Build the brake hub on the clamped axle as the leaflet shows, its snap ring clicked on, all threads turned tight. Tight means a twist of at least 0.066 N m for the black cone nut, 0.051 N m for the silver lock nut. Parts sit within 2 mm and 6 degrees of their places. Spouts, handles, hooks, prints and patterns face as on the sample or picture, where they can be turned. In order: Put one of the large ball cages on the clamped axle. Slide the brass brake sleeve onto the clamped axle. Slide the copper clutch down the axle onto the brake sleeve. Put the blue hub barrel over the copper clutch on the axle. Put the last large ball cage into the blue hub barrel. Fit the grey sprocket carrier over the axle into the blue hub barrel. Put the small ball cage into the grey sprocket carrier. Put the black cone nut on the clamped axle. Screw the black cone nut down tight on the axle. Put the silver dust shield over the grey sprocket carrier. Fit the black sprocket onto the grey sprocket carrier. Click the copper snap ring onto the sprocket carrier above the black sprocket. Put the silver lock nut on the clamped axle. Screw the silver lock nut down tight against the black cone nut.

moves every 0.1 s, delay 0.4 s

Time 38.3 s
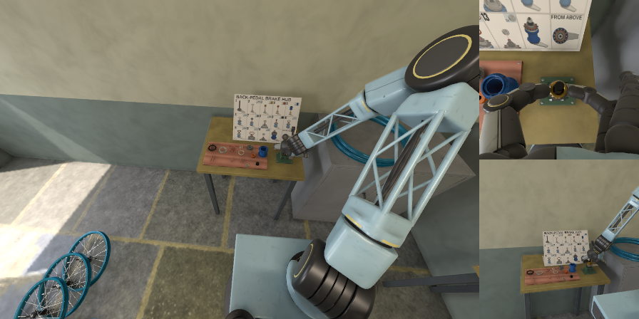C553 R569699423509581558599500486029t500472658i530614665m500525660r470619662e603543339

R500493500i500501499r500505496
R500484500r500503497
R500469500e483473479
R500457500e475464470
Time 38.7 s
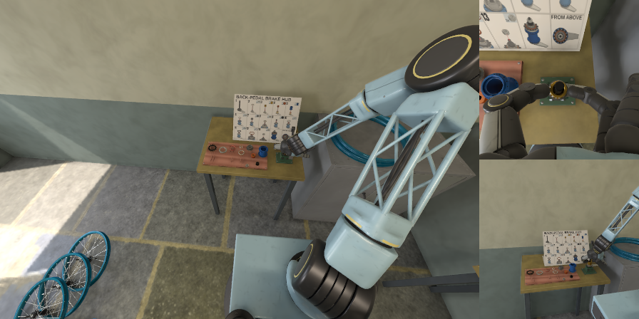C553 R569699423509581558599500486029t500472658i530624658m500525660r470619662e603543339

R499454500e470462468
R498459500499499500500e470467471
R494470501498494500500e473475477
R491479501496489500500t500499500m500501500e475481483
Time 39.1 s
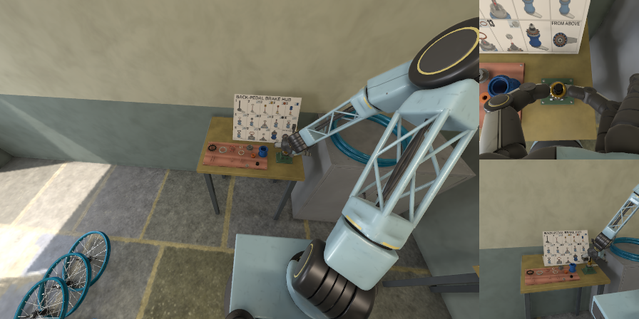C553 R569693423509581558599500486029t500473658i530624657m500525660r470624658e600538335

R486489501495485500500e475487492
R483496502494483500500
R484502502495483500500
R486503502495485500500
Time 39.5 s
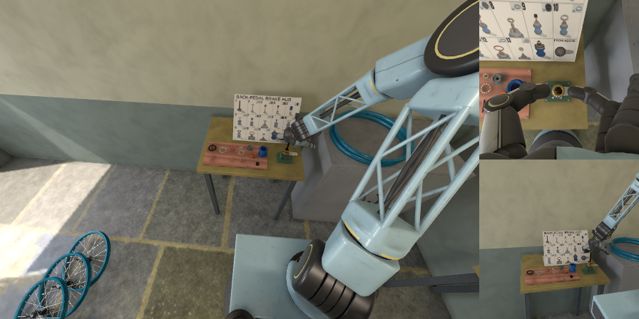C553 R569677423507581558599499488029t500473658i530624657m500525660r470625657e589524323

R488505500496487499500
R484505501495485499500
R483509501494482498500e472504514
R482511502494481498500e476507516
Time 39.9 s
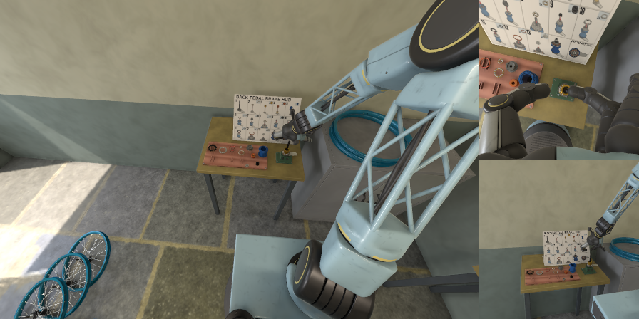C553 R562674424495585552599499510030t500472658i530624657m500526660r470625657e579521322

R481512502494480497500e482509517
R480512502494481497500e483510517
R480512502494480497500e484511518
R481513502494481497500e485512518
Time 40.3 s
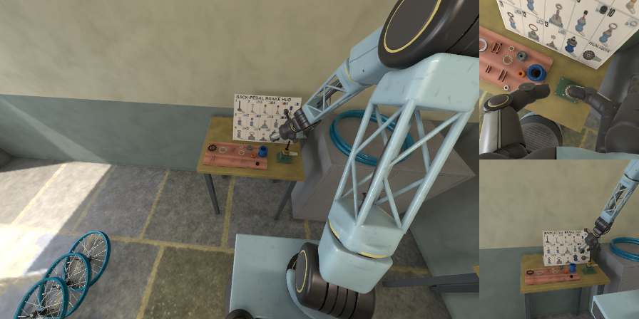C553 R556677424486589544595499531030t500472658i530624657m500526660r470625657e568521326

R480513502495480496500
R480513502495480495500
R479513502496480495500
R480513502496481495500
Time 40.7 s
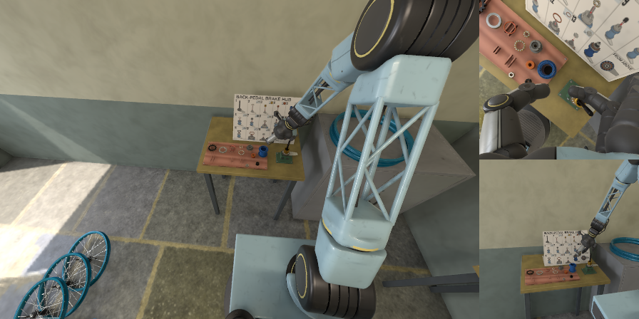C553 R548681424479592532583499556031t500472658i530624657m500526660r470625657e561525333

R480513501496481495500
R479513501496481495500
R479514502497481494500
R481514502498481494500
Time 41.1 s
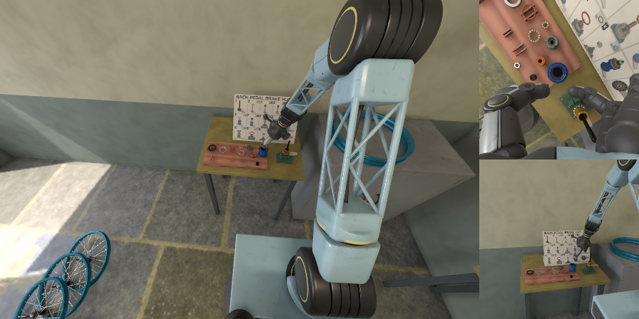C553 R539687425478596518562500579031t500472658i530624657m500526660r470625657e554531341

R481513501498482495500
R484511501499485496500
R487510501499488496500
R492511501500492497500
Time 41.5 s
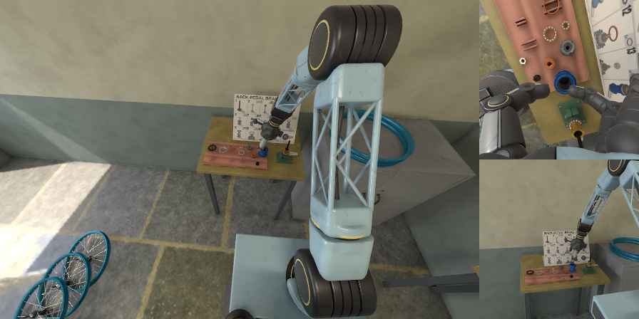C553 R532692425481598509542500591031t500472658i530624657m500526660r470625657e548535346

R496513500
R499514500
R499513500500500500500
R499509500
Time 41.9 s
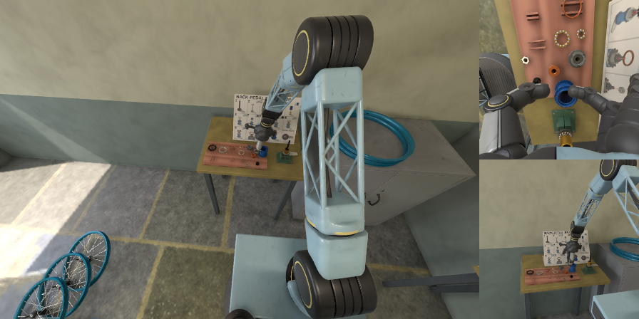C553 R526697426486599503521500598031t500472658i530624657m500526660r470625657e542539350

hold
hold
R500499500
hold
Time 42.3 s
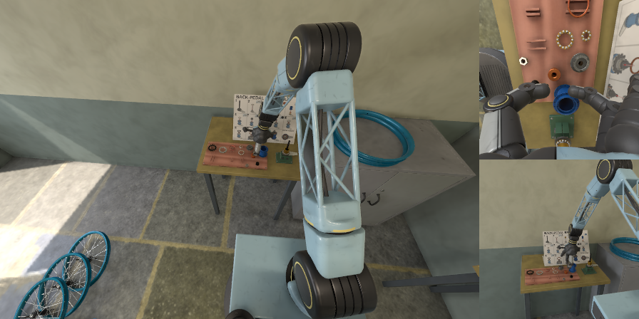C553 R525702426487599502517500598031t500472658i530624657m500526660r470625657e541543353

hold
hold
hold
hold
R498503498500502500500
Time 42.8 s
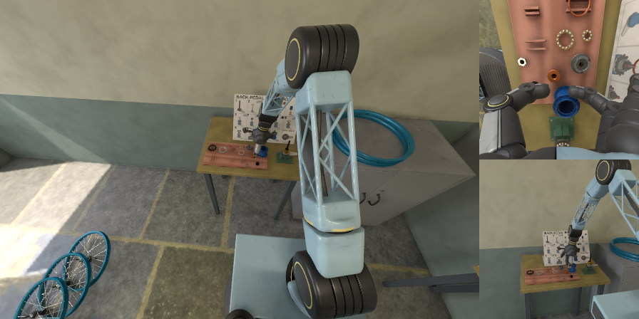C553 R524703426487599502517500598031t500472658i530624657m500526660r470625657e541543353

R497506496500504500500
R494510495500506500500
R493513495500506500500
R494517495500504500500
R497518498500502500500
R499514500
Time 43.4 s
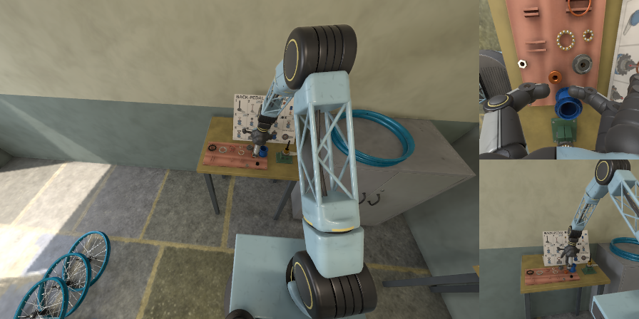C553 R524705425487599503521500598031t500472658i530624657m500526660r470625657e540544353

R500508501
R500504500
hold
hold
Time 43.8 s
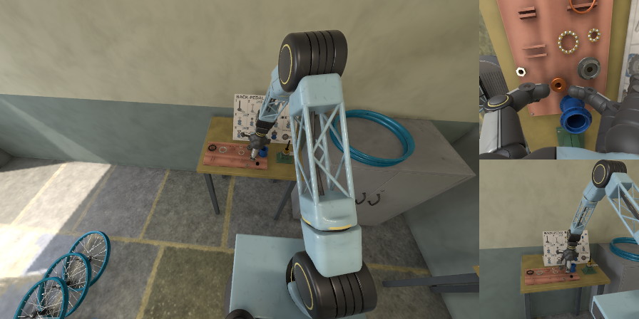C553 R522711424488599503526500597031t500472658i530624657m500526660r470625657e538547356

Rt500502500m500498500
Rt500506500m500495500
Rm500495500
Rm500495500
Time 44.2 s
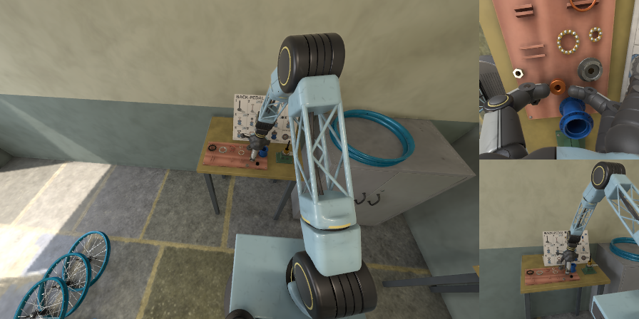C553 R522713424488599503526500597031t500472658i530624657m500526660r470625657e538548357

Rt500497500m500494500
Rt500499499i500499501m500497498r500499501
Rt500502497i500495505m500494496r500494505
Rt500506496i500493506m500492495r500493506
Ri500493506r500492506
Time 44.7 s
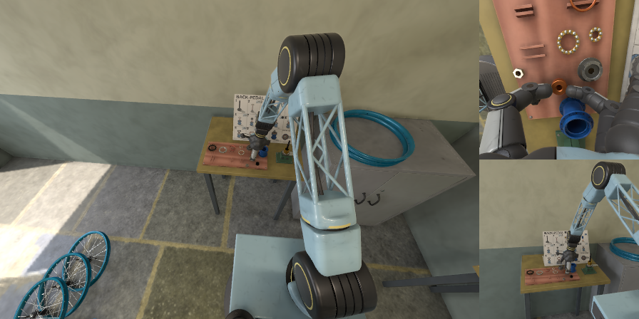C553 R522713424488599503526500597022t500476659i530624657m500522661r470625657e538548357

Rt500507497i500492506m500491496r500492506
Ri500492506r500492506
Ri500492506r500492505
Ri500492505r500492505
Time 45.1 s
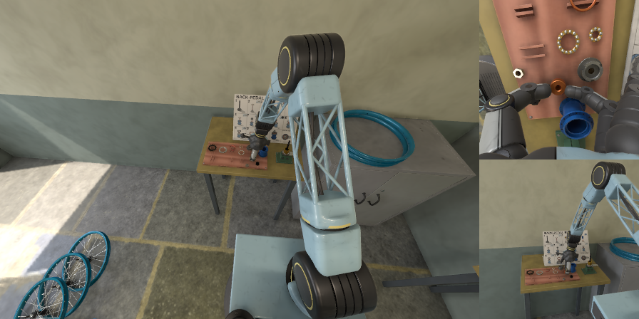C553 R522713424488599503526500597022t500475658i530621660m500520660r470620661e538548357

Ri500492505r500492505
R500496499r500492505
R500490499i500494503r500492505
R501479500r500493504
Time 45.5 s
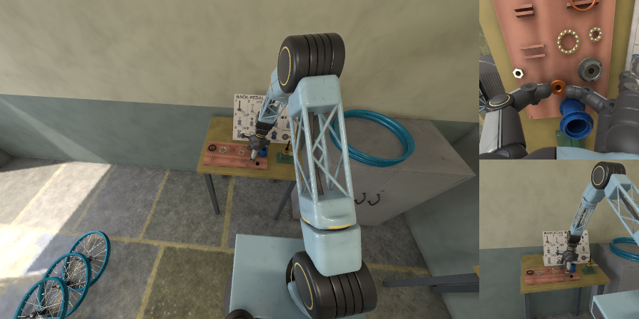C553 R522713424488599503526500597022t500475658i530612668m500520660r470611668e538548357

R501468500500501500500i500496502
R505457500500504500500i500495502
R511450498500509500500
R519451497500514500500
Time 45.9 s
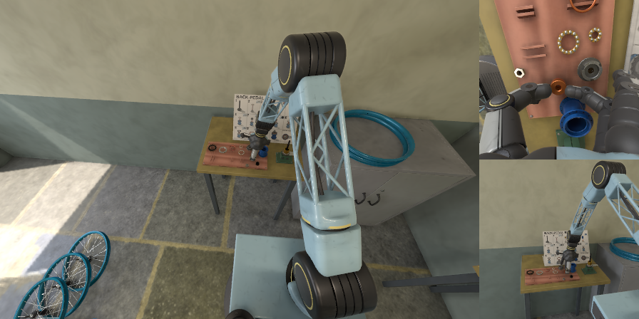C553 R522711424488599503526500597022t500475658i530603672m500520660r470601673e538547356

R523458496499517500500i500497501
R525469496499519500500
R525476498499520500500
R526482497500520500500
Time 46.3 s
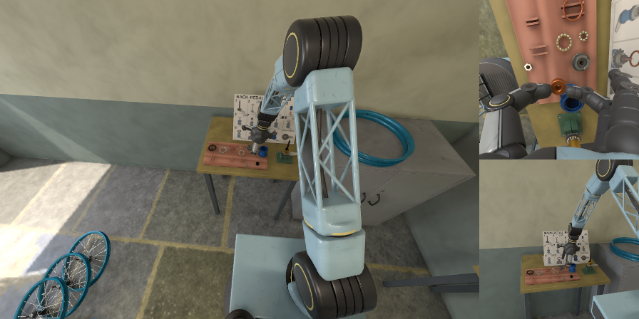C553 R524696424488599504531500595022t500475658i530597675m500520660r470597676e538538347

R526485497500520500500
R526488496500520500500
R525489497499520500500
R526491497499520500500
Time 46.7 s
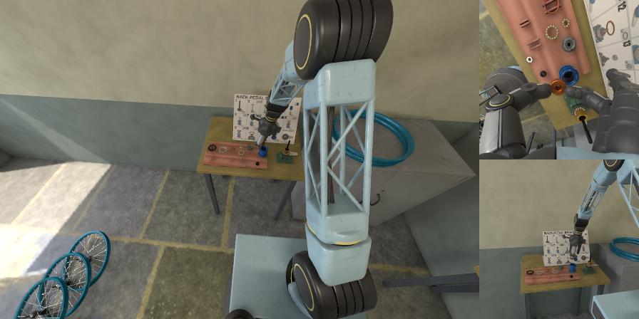C553 R534681422489599507558500582022t500475658i530594676m500520660r470597676e540528336

R526492497500520500500
R526492496500520499500
R525491496500520499500e494496494
R525491497500520500500e494497495
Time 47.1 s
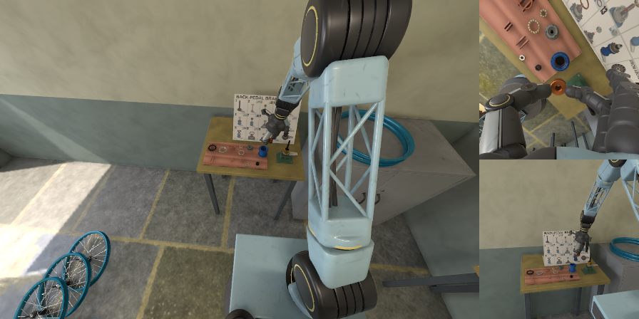C553 R543677421491599510576500565022t500475658i530594676m500520660r470597676e540526333

R525492497500520500500
R525493497500519500500
R521494497499516500500
R517497498499513500500
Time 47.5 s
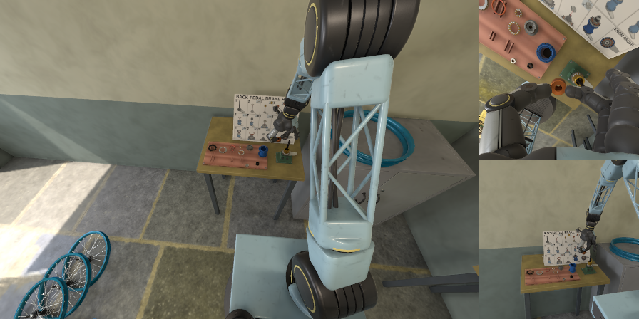C553 R554673420494599512591500541022t500475658i530594676m500520660r470597676e539524331

R513499499500509499500
R507503499500506499500
R503506499
R501507500
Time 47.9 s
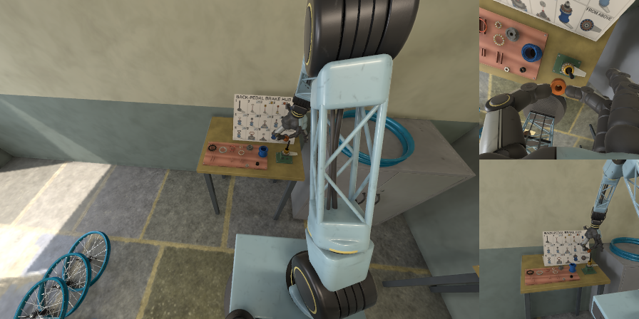C553 R563671419497599513599501516022t500475658i530594676m500520660r470597676e538523329

hold
R500501500
hold
hold
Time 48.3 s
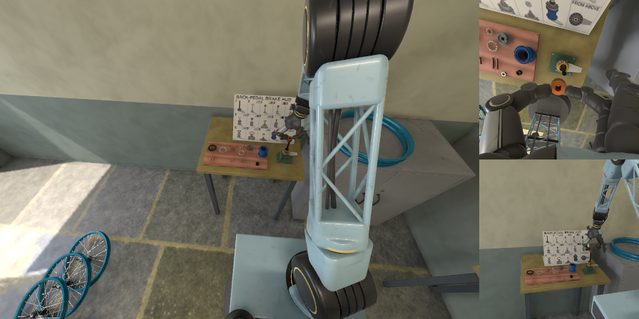C553 R567671418499599513600500507022t500475658i530594676m500520660r470597676e538524330

hold
hold
hold
R503501505
R506503510
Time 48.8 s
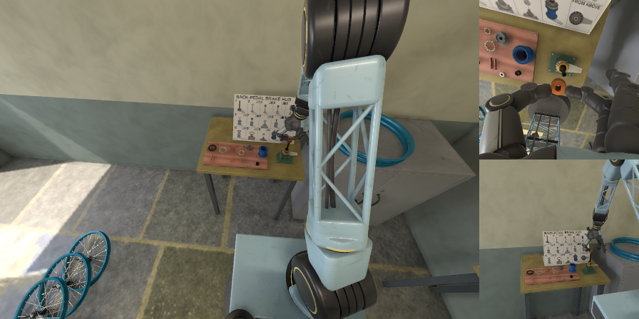C553 R567673418499599513600500507022t500475658i530594676m500520660r470597676e538524331

R508506512
R506508509
R503511505
R501514502
R500520500
R500525499
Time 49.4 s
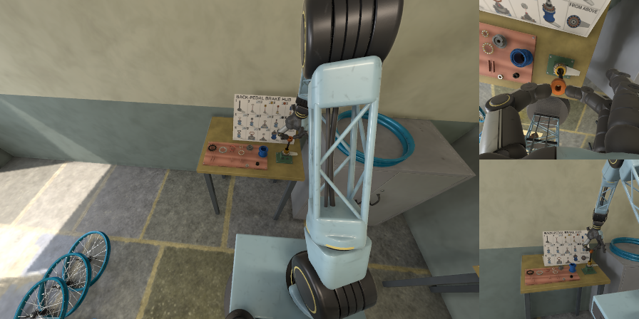C553 R569674421499599513600500507022t500475658i530594676m500520660r470597676e538526334

R500528500
R500528500
R501523500
R500518500
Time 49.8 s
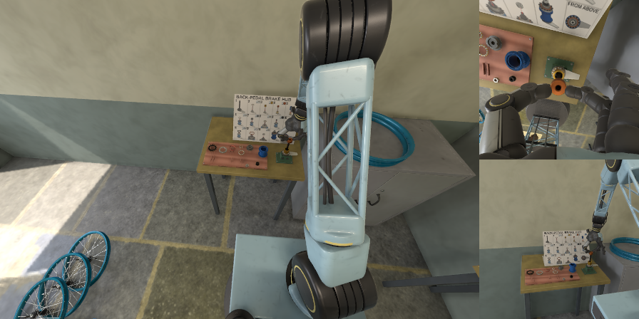C553 R570680423499599513600500507022t500475658i530594676m500520660r470597676e539529338

R500513500
R500510500
hold
hold
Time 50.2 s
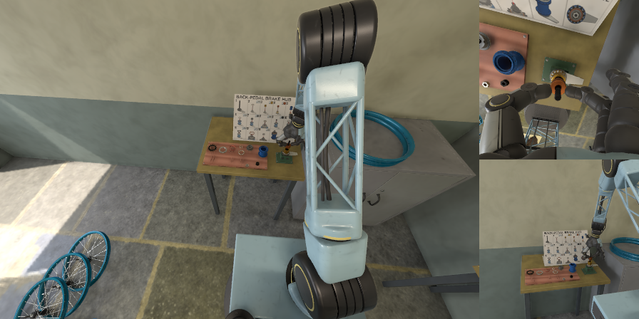C553 R570691423499599512600500507022t500475658i530594676m500520660r470597676e541534344

hold
R500500500t500503499m500495498
Rt500500499m500499500
Rt500499500m500501500
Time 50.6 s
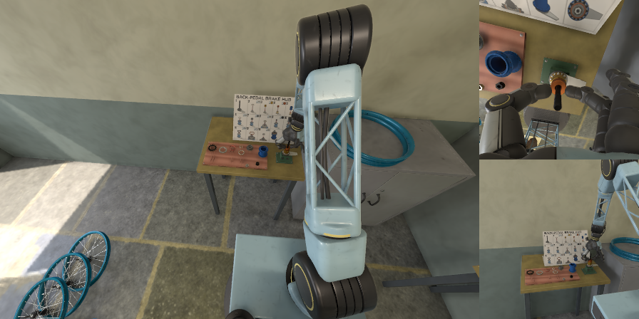C553 R570695423499599513600500507022t500475658i530594676m500520660r470597676e541536347

hold
Rt500498500m500502500
Ri500513494m500504500r500511494
Rt500499500i500517491m500503500r500516490
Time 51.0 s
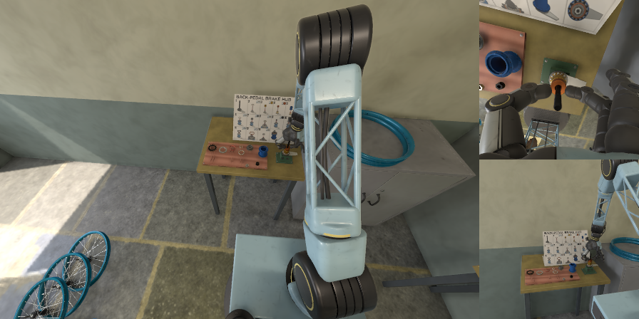C553 R570695423499599513600500507022t500475658i530594676m500520660r470597676e541536347

Ri500517490r500516490
Ri500516489r500515490
Ri500514490r500513490
Ri500511492
Rr500505495
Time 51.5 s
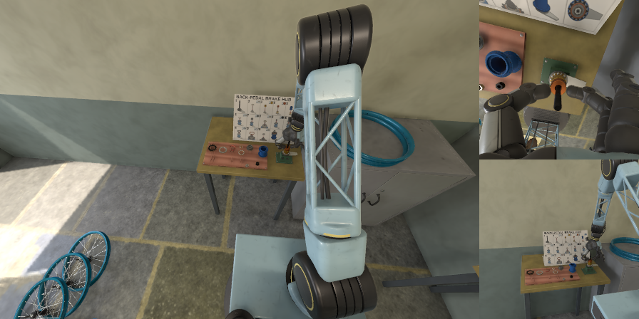C553 R570695423499599513600500507027t500473658i530604672m500524660r470605671e541536347

Ri500502498
R500499500i500502498r500502498
R500493500
R500484500i500503497
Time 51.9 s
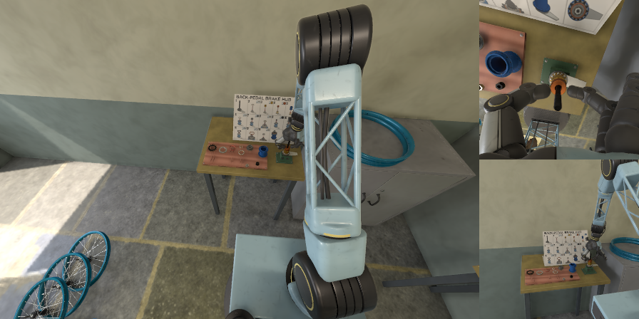C553 R570695423499599513600500507028t500473658i530623659m500524660r470622659e541536347

R500469499
R500457499
R498455500501501500500
R495461500502503500500t500499500m500502499
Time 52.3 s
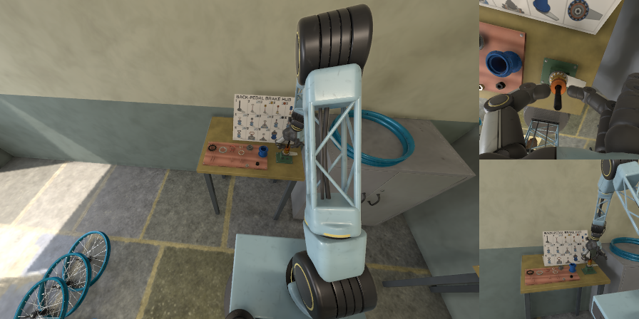C553 R570694423499599513600500507028t500473658i530622659m500524660r470624657e541536346

R486473500504508500500t500495500m500505499
R478483500507513500500t500492500m500508500
R471493500509517500500m500507500
R470500501510518499500t500495500
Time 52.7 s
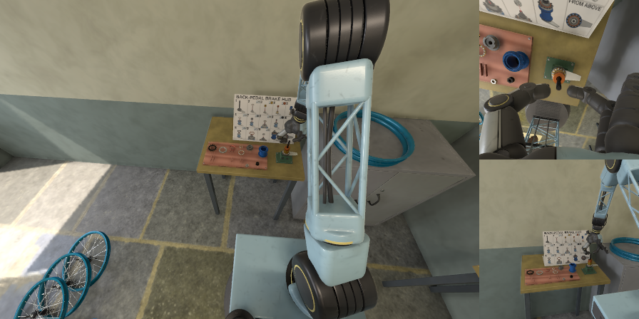C553 R569679423499599514600500507028t500473658i530622659m500524660r470625656e539529338

R469505501510518498500
R469508501510518497500m500501500
R470510501510517496500e458508492
R472512500509516496500e456511493
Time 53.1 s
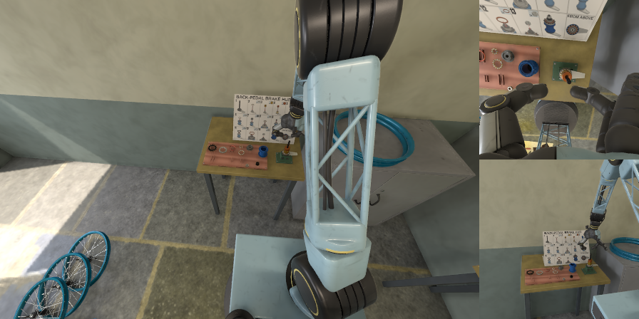C553 R562671423502597522600500490040t500467658i530622659m500531660r470625656e533523329

R474512501508515496500e451516494
R475514501507515496500e444522494
R474515501507514496500e439528493
R475520501507514495500e434536494
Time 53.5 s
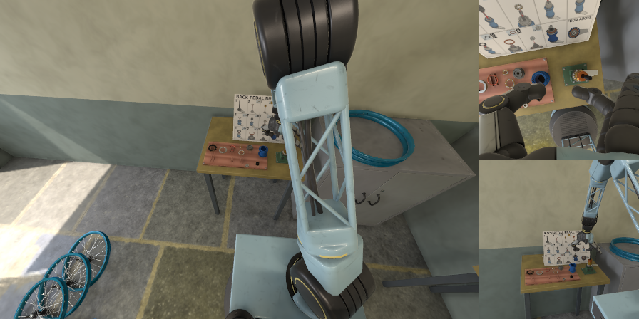C553 R550674424512593534594500466045t500465657i530622659m500533660r470625656e518525324

R477526501507514495500e436542496
R485531502505509496500e454539504
R494531502503505498500e475530511
R502524502
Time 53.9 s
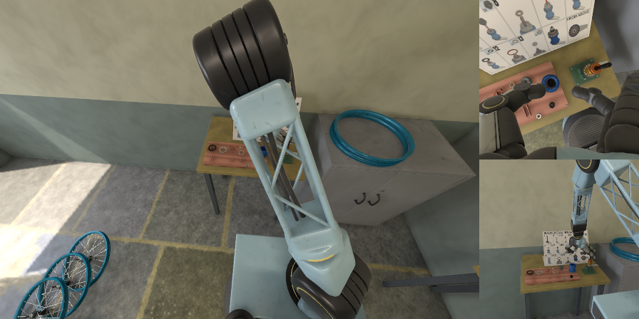C553 R540679424524589540585500448045t500465658i530622659m500533660r470625656e498533322

R502516502500500500500
R501508502
hold
R501500500
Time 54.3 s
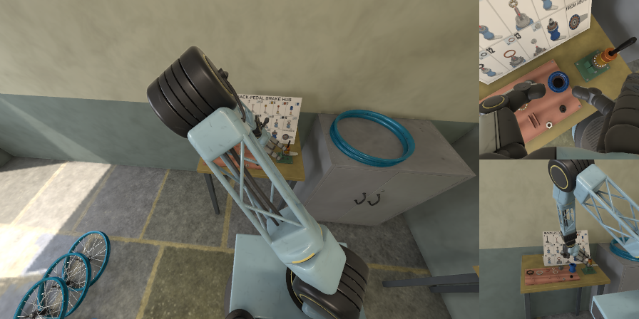C553 R534690425534584542577500437045t500465658i530622659m500533660r470625656e480547323

hold
hold
hold
hold
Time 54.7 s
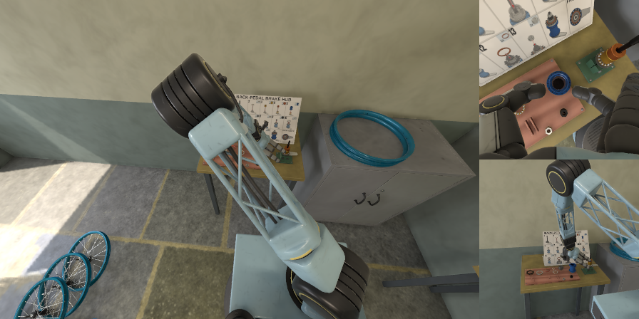C553 R534694426534584542577500436045t500465658i530622659m500533660r470625656e479550326

hold
R502505502
R504510504
R505516506
R506517506
R505515505
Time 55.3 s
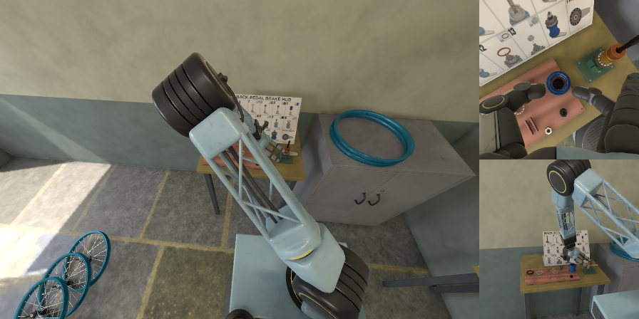C553 R534694426534584542577500437045t500465658i530622659m500533660r470625656e479550326

R503510504
R501504502
hold
hold
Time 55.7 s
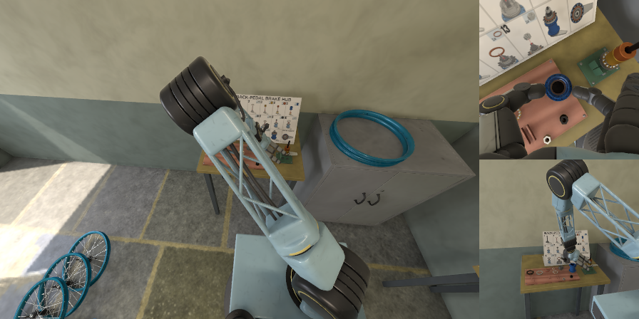C553 R537700428534584541577500436045t500465658i530622659m500533660r470625656e480553331

Ri500503497m500499500
Rt500503500m500495500
hold
Rt500504500i500503497m500495500
Rt500506500m500495500
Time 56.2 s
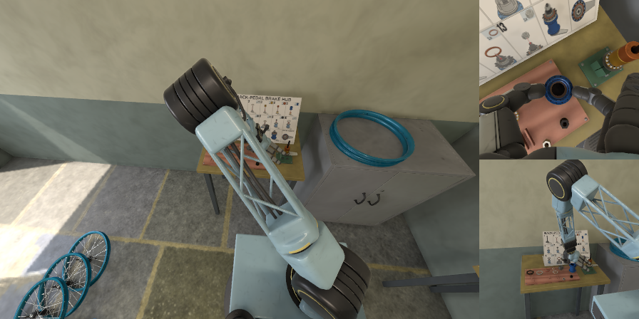C553 R537702429534584542577500437045t500465658i530622659m500533660r470625656e481555333

Rt500500501m500500501
Rt500503499i500502498m500494498r500497503
R501501500t500507497i500499501m500488495r500494505
Rt500510495i500495504m500484492r500493506
Rt500510496i500493506r500492506
Rt500511495i500492506m500483492r500492506
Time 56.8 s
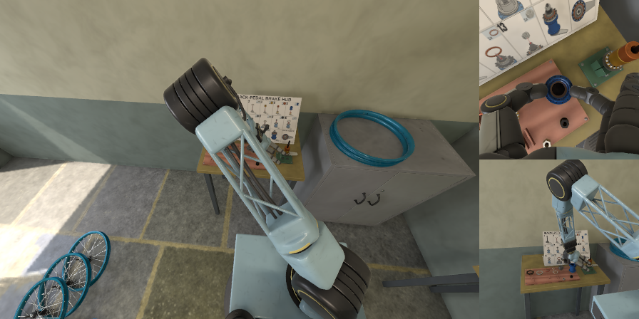C553 R537702429534584542577500437037t500468658i530621660m500528661r470625656e481555333

Rt500511496i500493505r500492506
Ri500495503r500492505
Rr500492505
R501497500i500501499r500492505
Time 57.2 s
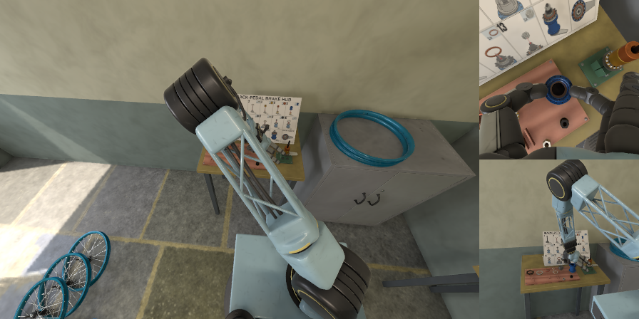C553 R537702429534584542577500437037t500468658i530616664m500528660r470618662e481555334

R501491500r500492505
R500480500t500511495r500492504
R499468500r500492504
R500456500
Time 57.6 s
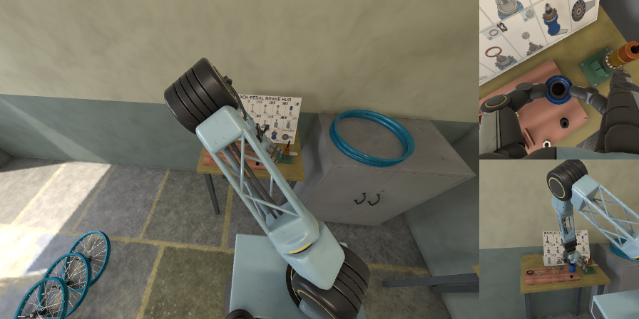C553 R537702429534584542577500437037t500468658i530604673m500528660r470608669e481555334

R503448500500499500500
R509444498500496500500
R519446496500493500500
R528455495500490500500
